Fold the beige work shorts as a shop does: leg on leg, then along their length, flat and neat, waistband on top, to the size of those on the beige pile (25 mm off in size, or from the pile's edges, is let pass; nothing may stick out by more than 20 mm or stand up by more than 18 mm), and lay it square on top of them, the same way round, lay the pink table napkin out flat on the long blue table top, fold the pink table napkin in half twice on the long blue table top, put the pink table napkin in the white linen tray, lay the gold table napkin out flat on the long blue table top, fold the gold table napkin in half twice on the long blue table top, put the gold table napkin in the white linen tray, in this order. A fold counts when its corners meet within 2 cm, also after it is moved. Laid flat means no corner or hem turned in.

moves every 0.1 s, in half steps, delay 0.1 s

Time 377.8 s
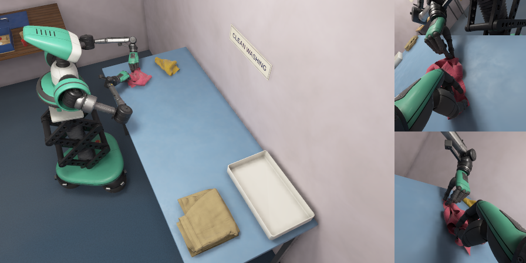C551 R377871676523588541544453576000t515540622i517554623m507545563r490543556l478542551e392838561 L382876712501600498502502600008t515469624i515437625m506455571r490458564l478460557e305824724

Lt500498500i500502500m500501502r500501501
L500506502t501492498i501508498m500501500r500501500l501500500
Lt502486496i502513496m500501497r500500497l501500498
Lt502482495i503516495
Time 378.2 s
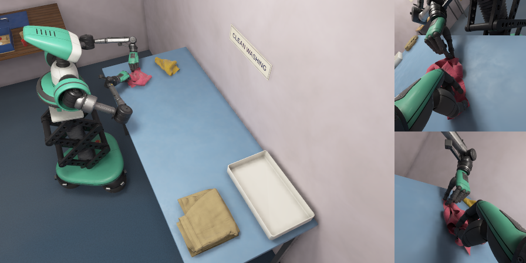C551 R377871676523588541544453576000t515540622i517554623m507545563r490543556l478542551e392838561 L382876712500600499502501600004t515467624i516440625m507456573r490460565l479461559e305824724

Lt502480493i503518493m500500497r500500497l501500497
L498502498t502482493i503516493m500500497r500500497
Lm500500497l501500498
L500504500t502485494i503515494m500500497r500500497l500500498
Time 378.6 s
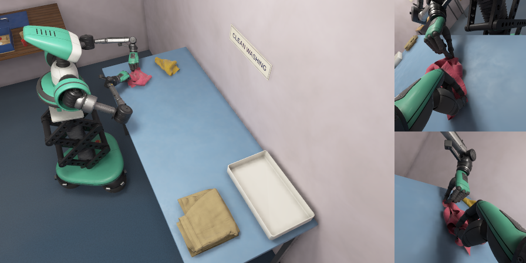C551 R377871676523588541544453576000t515540622i517554623m507545563r490543556l478542551e392838561 L382876712500600499502501600000t516460622i517446623m507456569r490459561l479461556e305824724

Lt501488495i501512495m500500497l500500498
L498506500t500491497i500510497m500500497r500499497l500500498
Lt500489496i500511496m500500497l500499498
Lm500499498
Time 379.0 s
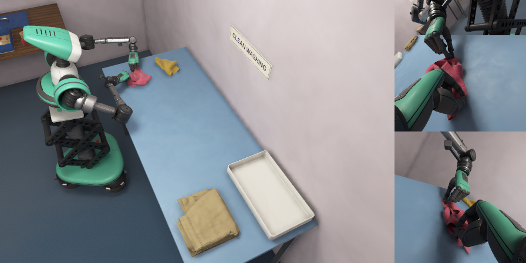C551 R377871676523588541544453576000t515540622i517554623m507545563r490543556l478542551e392838561 L382876712500600498502502600000t516461622i517446624m507456565r491459558l479460553e305824724

Lt502482493i503516493r499499498l500499499
L500506502m500499499l500499499
L500504502t503473488i505524487r499499499
Lt504471486i506527485r500499499
hold
L500506500t504471485i506528484
Lt504471485
hold
hold
L500504500i506529484
Lt504470485
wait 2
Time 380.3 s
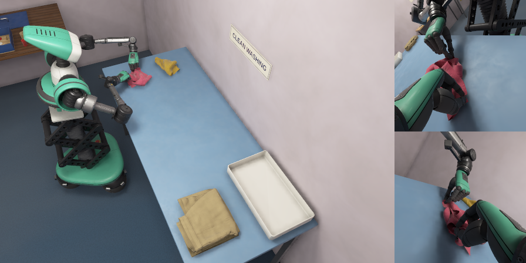C551 R377871676523588541544453576000t515540622i517554623m507545563r490543556l478542551e392838561 L382876712500600498502502600000t515460623i517446624m507455563r490457556l478459551e305824724

R500494498 L500498502
R500488496498502500500 L498490504500498500500
R503478492 L498476504500496500500
R503470488498502500500 L496464502500494500500
R507462482496502502500 L496456500500494500500
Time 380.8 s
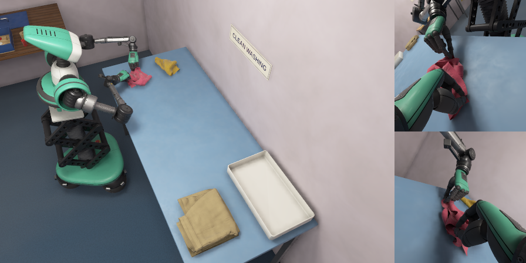C551 R377869675524589540545454576000t515540622i517554623m507545563r490543556l478542551e393837561 L382874712500600498500502600000t515460623i517446624m507455563r490457556l478459551e304823724

R509458477496504502500e513474487 L498452498500494500500
R510458475496504502500e515472487 L498452500500492502500
R513460477494504502500e513474487 L496454498500488502500
R517462477492504505500e511476489 L496458496500484500500
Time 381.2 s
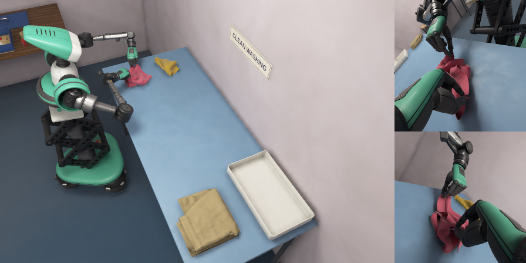C551 R379861671523590537547456576000t515540622i517554623m507545563r490543556l478542551e395832558 L381864712500600499495501600000t515460623i517446624m507455563r490457556l478459551e302820726

R521462477492506507500e511472487 L496456496500480500500
R522466475490506507500 L496462496500480500500
R526464474490506505500 L496462496500482500500
R528466474492506505500i505472485 L496464494500484500500
